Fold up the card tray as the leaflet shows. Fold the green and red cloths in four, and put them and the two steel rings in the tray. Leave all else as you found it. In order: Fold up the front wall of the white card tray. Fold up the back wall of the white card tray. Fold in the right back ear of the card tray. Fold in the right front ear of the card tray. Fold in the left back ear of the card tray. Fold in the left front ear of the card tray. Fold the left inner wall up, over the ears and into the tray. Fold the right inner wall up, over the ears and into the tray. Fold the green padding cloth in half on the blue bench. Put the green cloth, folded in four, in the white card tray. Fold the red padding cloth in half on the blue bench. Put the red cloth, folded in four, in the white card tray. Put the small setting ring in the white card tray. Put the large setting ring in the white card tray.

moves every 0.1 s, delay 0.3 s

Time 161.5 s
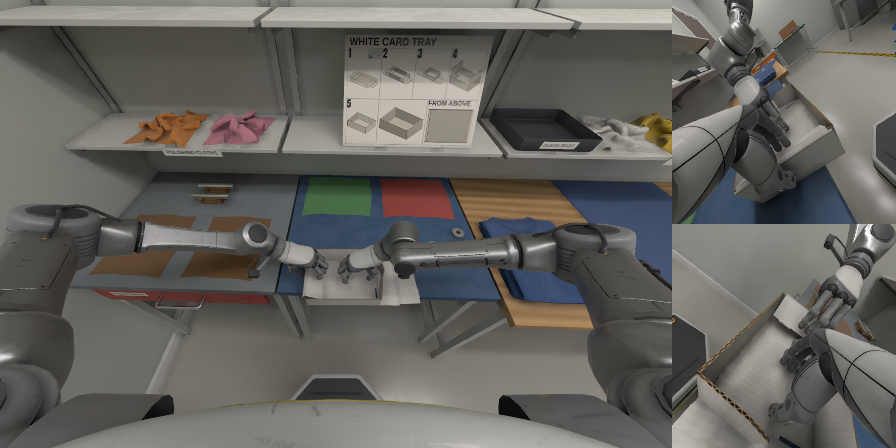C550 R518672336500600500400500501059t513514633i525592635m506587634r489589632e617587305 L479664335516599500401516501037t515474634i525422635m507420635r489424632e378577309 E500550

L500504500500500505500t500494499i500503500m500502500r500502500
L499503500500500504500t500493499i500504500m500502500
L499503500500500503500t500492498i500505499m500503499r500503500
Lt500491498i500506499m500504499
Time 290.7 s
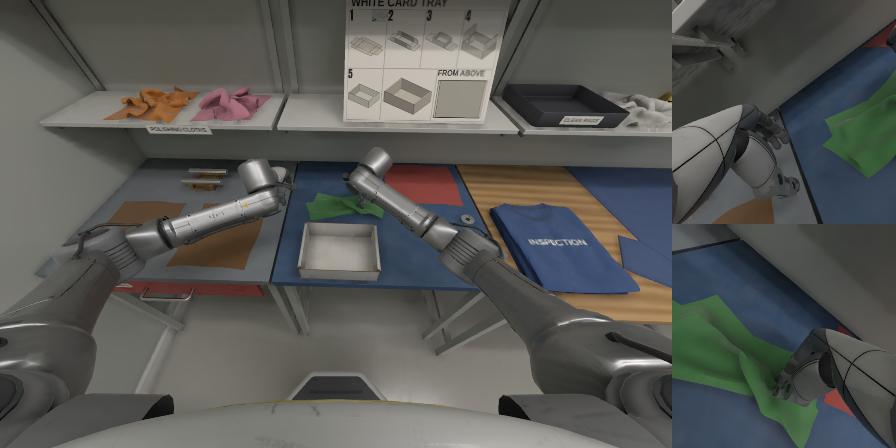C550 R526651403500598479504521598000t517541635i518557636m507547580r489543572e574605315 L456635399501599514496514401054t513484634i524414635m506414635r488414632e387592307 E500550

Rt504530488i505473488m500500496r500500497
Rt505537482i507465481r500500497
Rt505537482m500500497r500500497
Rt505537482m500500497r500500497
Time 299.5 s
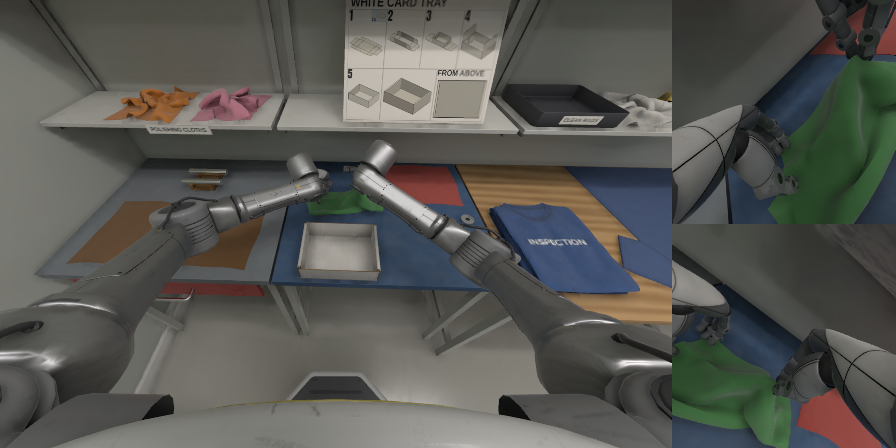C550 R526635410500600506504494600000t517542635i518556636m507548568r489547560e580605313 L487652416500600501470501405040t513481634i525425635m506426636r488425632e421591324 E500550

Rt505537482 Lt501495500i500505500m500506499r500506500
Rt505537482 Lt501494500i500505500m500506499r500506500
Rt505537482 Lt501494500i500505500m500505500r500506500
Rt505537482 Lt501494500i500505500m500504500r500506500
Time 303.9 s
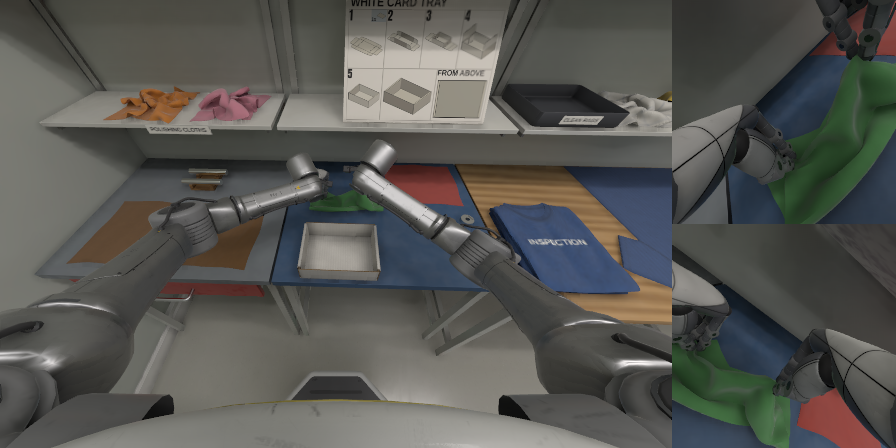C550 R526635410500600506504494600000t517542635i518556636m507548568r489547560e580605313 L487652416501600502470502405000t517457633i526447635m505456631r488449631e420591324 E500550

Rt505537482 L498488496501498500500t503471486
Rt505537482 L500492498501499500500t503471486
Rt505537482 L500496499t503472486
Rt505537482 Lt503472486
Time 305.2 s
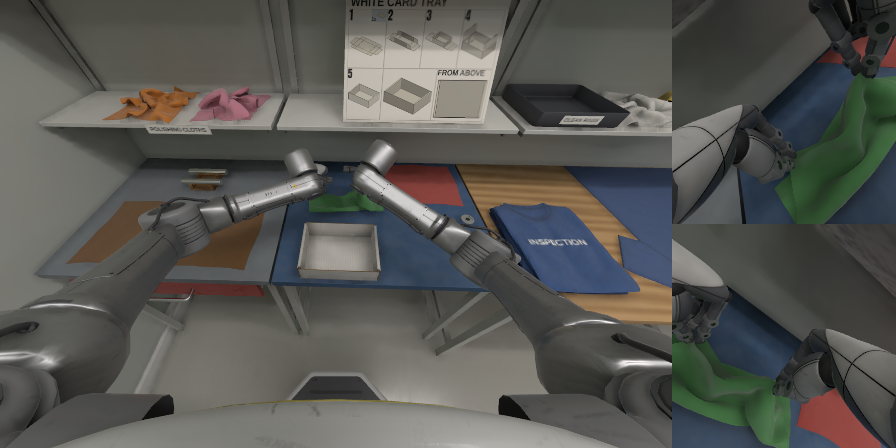C550 R526635409500600506504494600000t517542635i518556636m507548568r489547560e580605313 L486645415501600505473505404000t517456633i526446636m505456632r488449631e417590323 E500550

Rt505537482 L503498499499500501500t497519502i499483500m501483501r500492499
Rt505537482 L503498499499500501500t499508500i499492499m501492499r500494499
Rt505537482 L503498499499500500500t500501500
Rt505537482 L503498498499500500500i500501500
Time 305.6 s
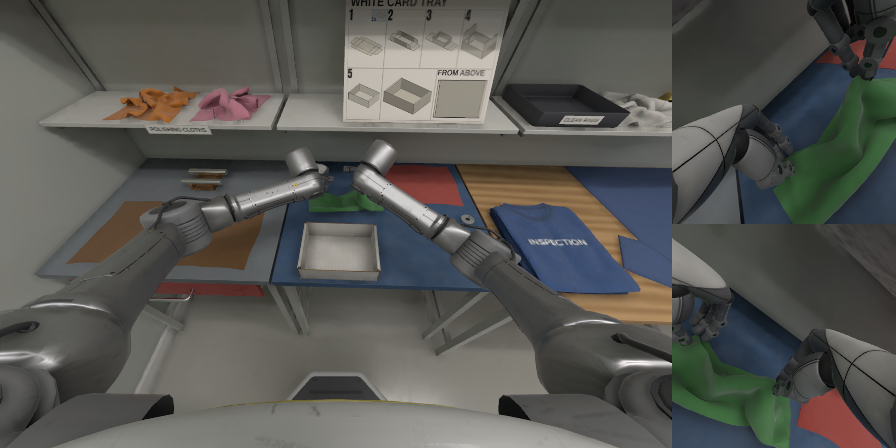C550 R526635409500600506504494600000t517542635i518556636m507548568r489547560e580605313 L487645414501600504473504404017t516467634i525433636m506433636r488431632e418590324 E500550

Rt505537482 L502502498
Rt505537482 L500507499
Rt505537482 L499510499
Rt505537482 L500509499
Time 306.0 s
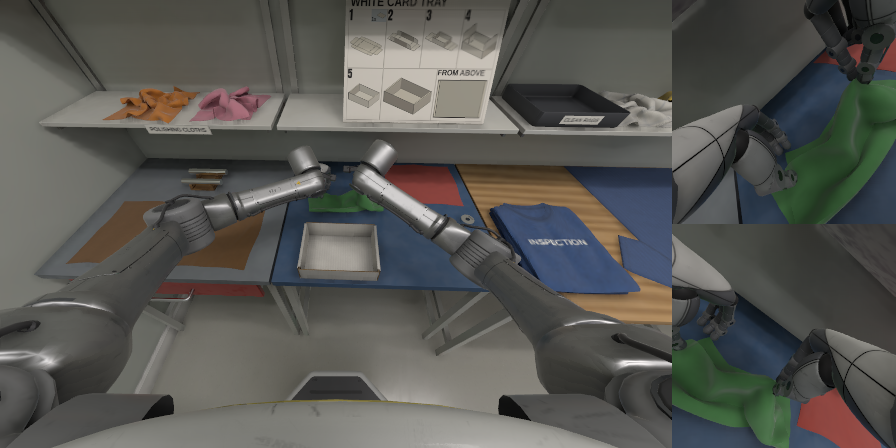C550 R526635409500600506504494600000t517542635i518556636m507548568r489547560e580605313 L489645414501600502473502404033t515474634i524425635m507425635r488425632e419589324 E500550

Rt505537482 L500509499
Rt505537482 L500509498
Rt505537482 L500506498
Rt505537482
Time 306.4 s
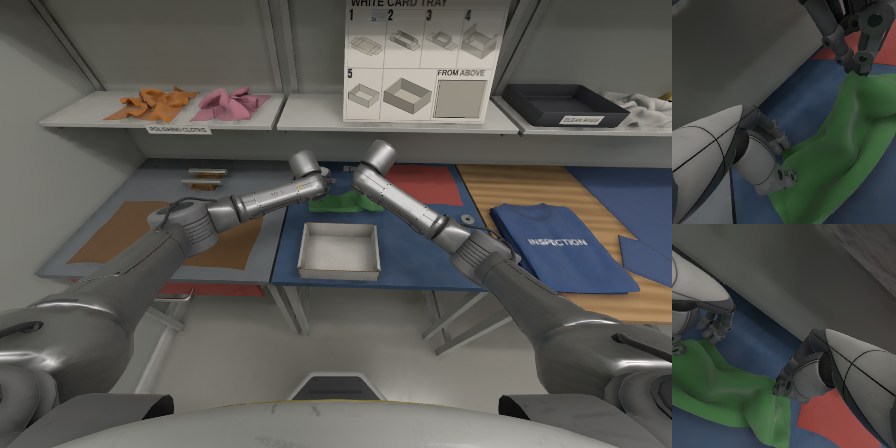C550 R526635409500600506504494600000t517542635i518556636m507548568r489547560e580605313 L489649414501600502473502404032t515474634i525425636m507425635r488425632e420591324 E500550

Rt505537482
Rt505537482 L500499499
Rt505537482 Lt500499500i500503499m500501500r500502500
Rt505537482 L500499498t501496500i500506499m500504500r500505500
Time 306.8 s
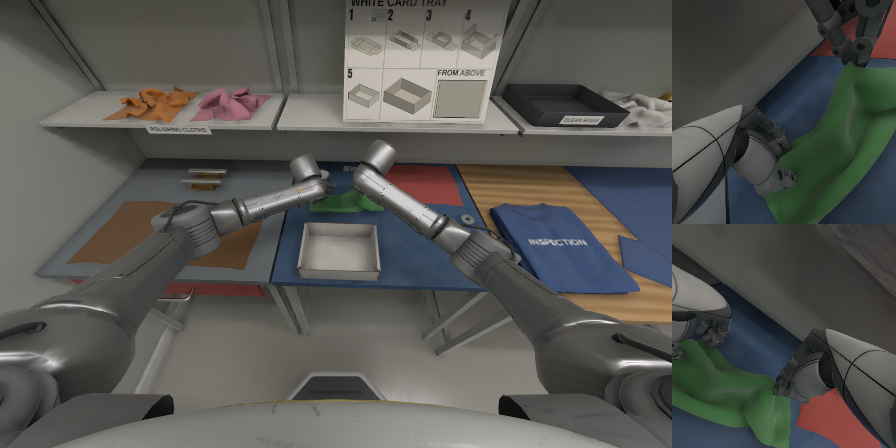C550 R526635409500600506504494600000t517542635i518556636m507548568r489547560e580605313 L489652414501600502473502404032t515473634i525425636m507425635r488425632e421593323 E500550

Rt505537482 L500499497i500505500m500505500r500505500
Rt505537482 Lt501496500i500504500m500505500r500506500
Rt505537482 Lt501497500i500504500m500505500r500506500
Rt505537482 Lt500497500i500505500m500505500r500506500
Rt505537482 Lt500497500m500505500r500506500
Rt505537482 Lt501497500i500504500m500505500r500506500
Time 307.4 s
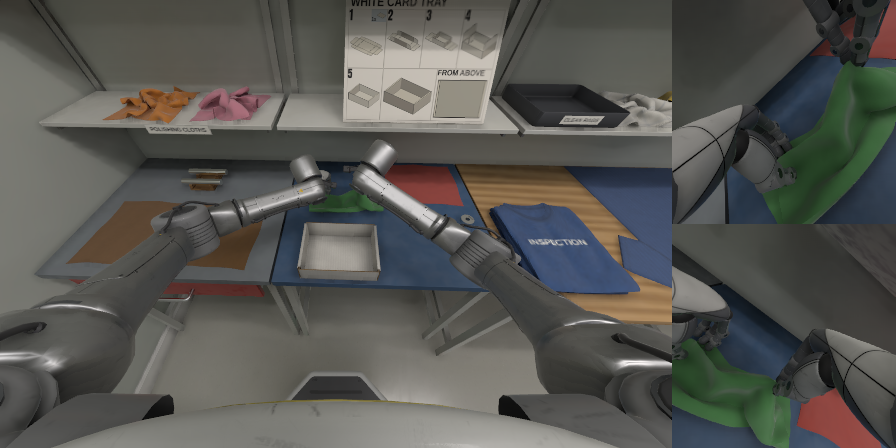C550 R526635409500600506504494600000t517542635i518556636m507548568r489547560e580605313 L489652414501600502473502404023t515470634i525431635m507430635r488430632e421593323 E500550

Rt505537482 Lt501496500i500505500m500505500r500506500
Rt505537482 Li500505500m500505500r500506500
Rt505537482 Lt501496500i500505500m500505500r500506500
Rt505537482 Lt501496500i500505500m500505500r500506500
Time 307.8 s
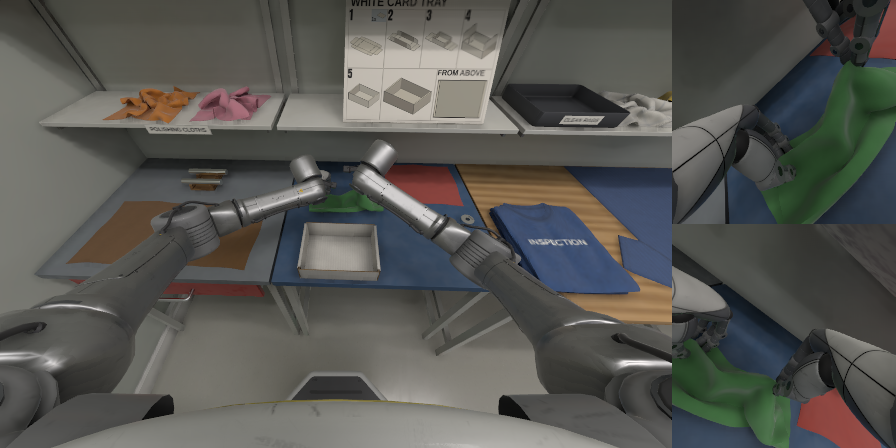C550 R526635409500600506504494600000t517542635i518556636m507548568r489547560e580605313 L489652414501600502473502404014t516466634i525436635m507436635r488438632e421593323 E500550

Rt505537482 Li500505500m500505500r500506499
Rt505537482 Lt501496501i500506500m500505500
Rt505537482 Lt501495500i500506499m500506500
Rt505537482 Lt501493500
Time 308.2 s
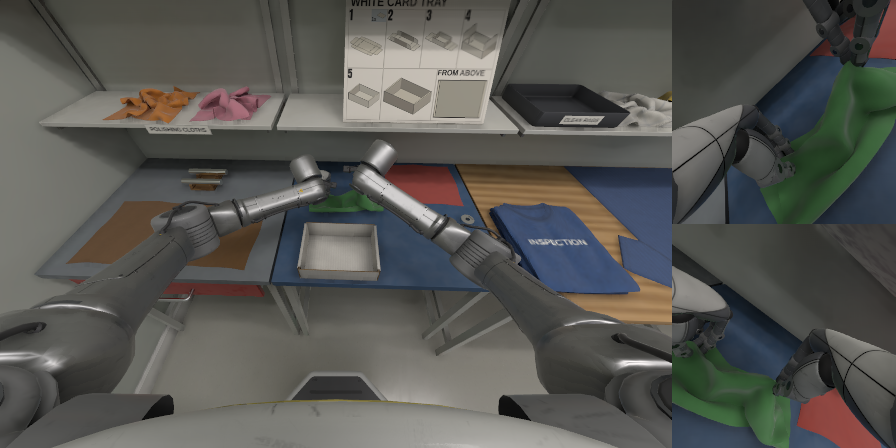C550 R526635409500600506504494600000t517542635i518556636m507548568r489547560e580605313 L489652414501600502473502404005t516463634i525442636m507442635r488445632e421593323 E500550

Rt505537482 Lt501495499m500502499
Rt505537482 Lt502483495i497510497m499505497
Rt505537482 Lt504471489i495516493m499509495
Rt505537482 Lt505462482i493522490m499512493
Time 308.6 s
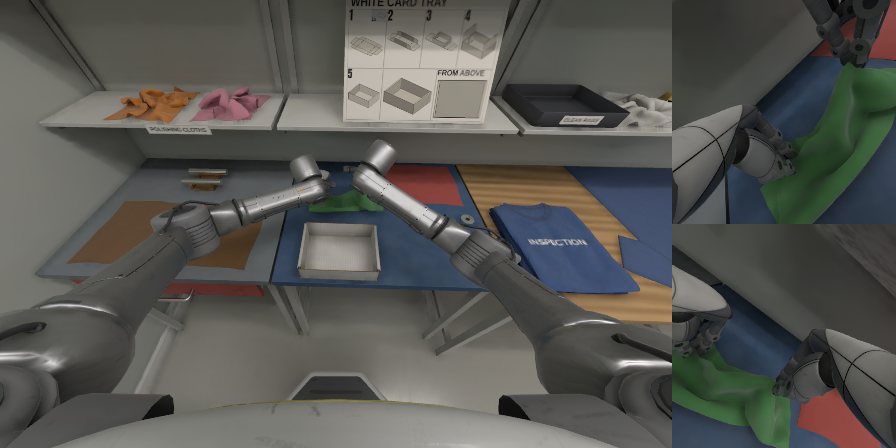C550 R526635409500600506504494600000t517542635i518556636m507548568r489547560e580605313 L489652414501600502473502404001t516462636i526445636m507446637r488449631e421593323 E500550

Rt505537482 Lt505462483
Rt505537482 Lt505463483
Rt505537482 Lt505463483
Rt505537482 Lt505463482m496511494
Rt505537482 Lt505463482
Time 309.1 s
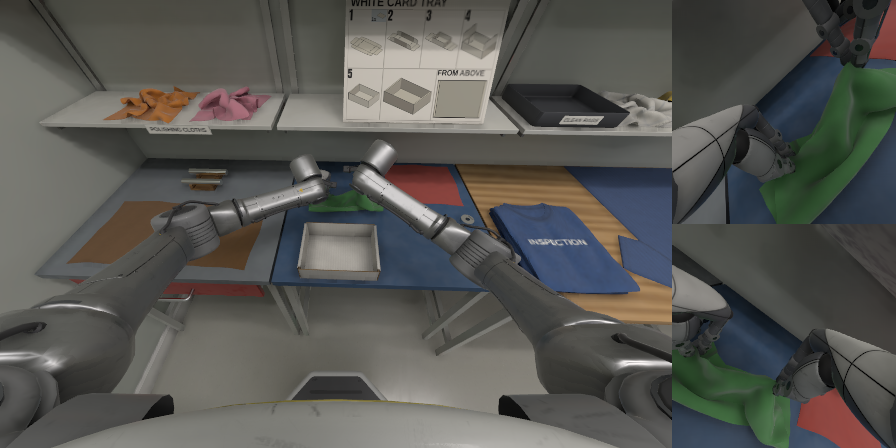C550 R526635410500600506504494600000t517542635i518556636m507548568r489547560e580605313 L489652414501600502473502404000t517461635i526446636m509447636r488449631e421593323 E500550

Rt505537482 Lt505463483m498512494
Rt505537482 Lt505463483
Rt505537482 Lt505463483m503510495
Rt505537482 Lt505463483r500499501
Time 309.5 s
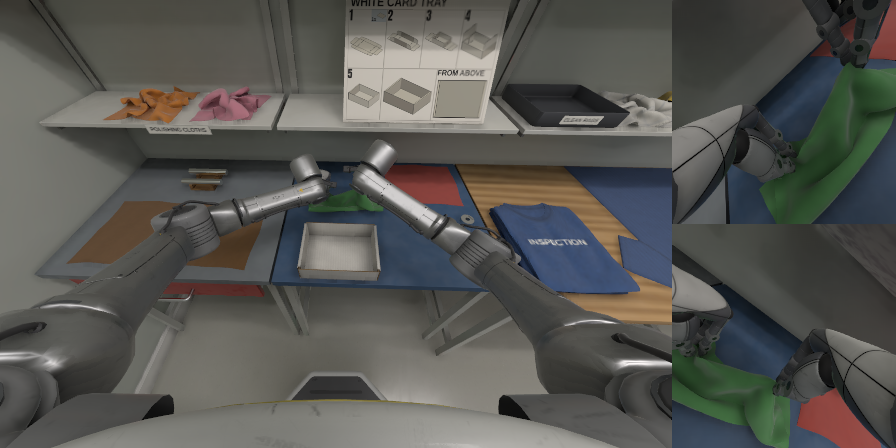C550 R526635410500600506504494600000t517542635i518556636m507548568r489547560e580605313 L489652414501600502473502404000t517460635i527446636m502448635r488450630e421593323 E500550

R500495498500499500500t505537482 L498494497500497500500t505463482
R500489497t505537482 L496485493501494500500t505463482
R501485497500498500500t505537482 L494479490501493500500t505464483i493519491e490496500
R501484496t505537482 L493477489501493500500t505464483e489494500
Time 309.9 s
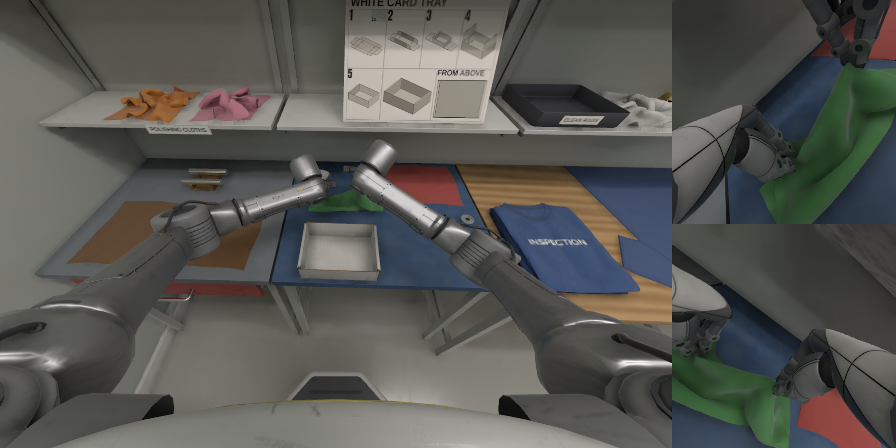C550 R526635409500600506504494600000t517542635i518556636m507548568r489547560e580605313 L489651414501600502474502404000t517460635i527446636m503448636r488449631e421593323 E500550

R501485495499498500500t505537482 L492477489501493500500t505464483
R501486494499498500500t505537482 L492479488500494500500t505464483
R501486492499498500500t505537482 L491480488499494500500t505464483
R501487491499498500500t505537482 L490480488499494500500t505464483
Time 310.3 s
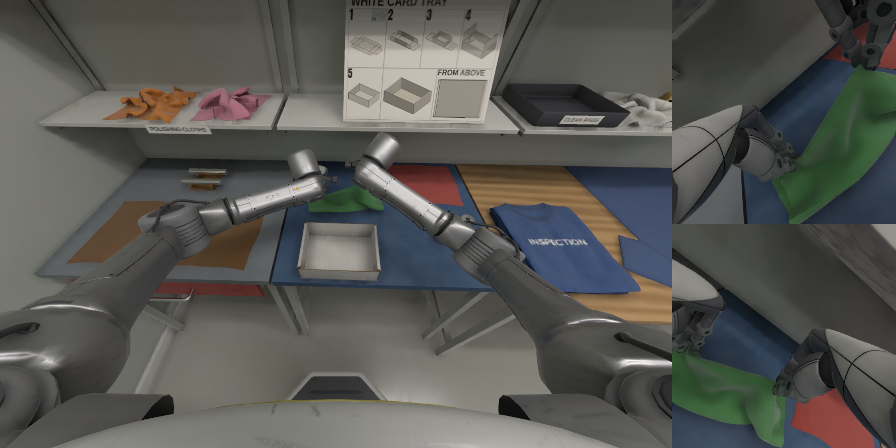C550 R526629408500600506502494600000t517542635i518556636m507548568r489547560e581604314 L486643410501600504484504401000t517459635i526447635m503449636r488449631e416591323 E500550

R502488490499497499500t505537482 L490482485500494500500t505464483
R502489489499497499500t505537482 L492484482500494501500t505464483
R502489488499497500500t505537482 L492486480499494501500t505464483
R503489488499497500500t505536482 L492487480499494501500t505464483e491497498
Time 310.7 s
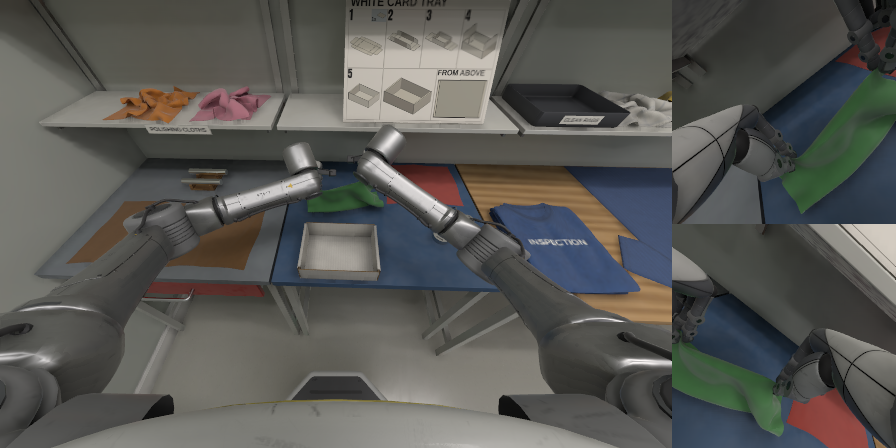C550 R527624405500600505498495600000t517542635i518556636m507548568r489547560e583602314 L482634405501600504493504400000t517459635i526447635m503449636r488449631e411590322 E500550

R503491492t505536482 L494491484499495501500t505464483
Rt505536482 Lt505464483
Rt505536482 Lt505464483
R503499500t505536482 Lt505464483
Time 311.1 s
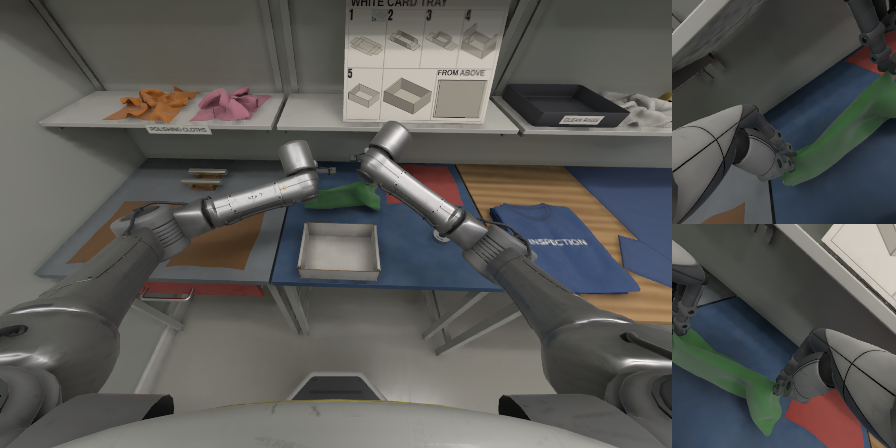C550 R526619401500600504493496600000t517542635i518556636m507548568r489547560e586602314 L480628397501600504502504400000t517459635i526447635m503449636r488449631e407590320 E500550

Rt505536482 Lt505464483
Rt505536482 Lt505464483
Rt505537482 Lt505464483
Rt505537482 Lt505464483
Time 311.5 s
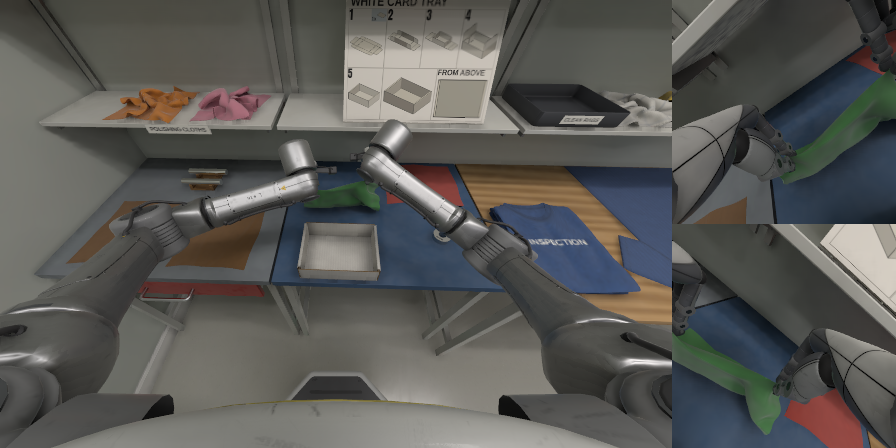C550 R526619400500600503493497600000t517542635i518556636m507548568r489547560e586602314 L480628397501600503503503400000t517459635i526447635m503449636r488449631e406589320 E500550

Rt505537482 Lt505464483
Rt505537482 Lt505464483
R503498500500500500500t505537482 Lt505464483
Rt505536482 Lt505464483
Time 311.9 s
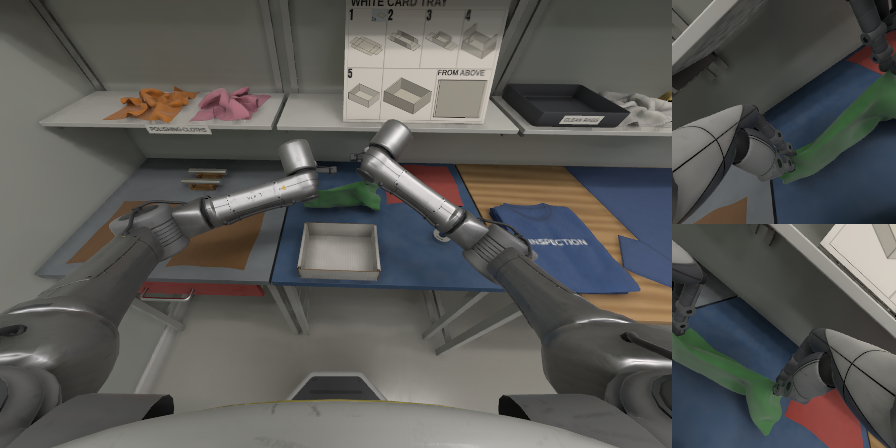C550 R526619400500600503493497600000t517542635i518556636m507548568r489547560e586602314 L480628397501600503503503400000t517459635i526447635m503449636r488449631e406589320 E500550

Rt505536482 Lt505464483
Rt505537482 Lt505464483
R503501497t505537482 L498503495t505464483
R503504492t505537482 L499507490500499500500t505464483
R503507488t505536482 L501509486t505464483
